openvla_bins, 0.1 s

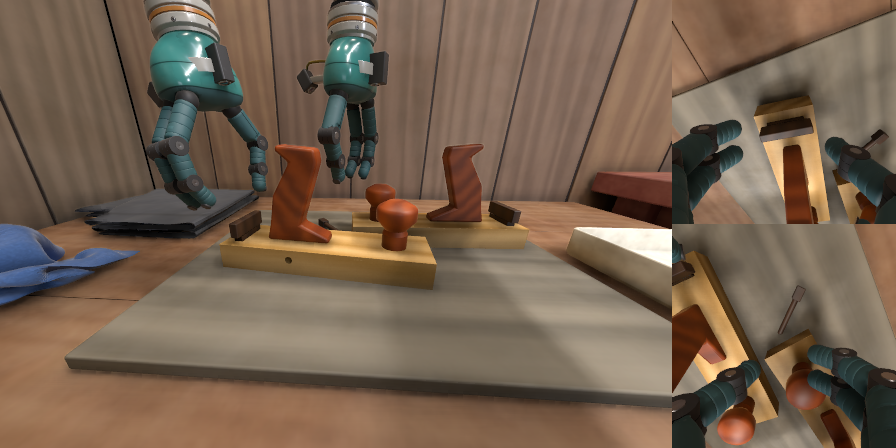R 18 -78 330, -1 95 33, 50 -28 82, 38, tips 0 -28 146, 12 27 147, -12 27 147. L -124 -45 277, 17 95 27, 45 -32 83, 68, tips 0 43 146, 12 -42 147, -12 -42 146. Base. Head -5 20. Camera 155, 0 -94 -34

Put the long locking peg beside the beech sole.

119 134 140 128 130 129 49 128 129 127 128 129 127 128 129 127 126 124 128 128 137 133 131 128 122 129 128 132 128 128 132 128 128 128 128 128 128
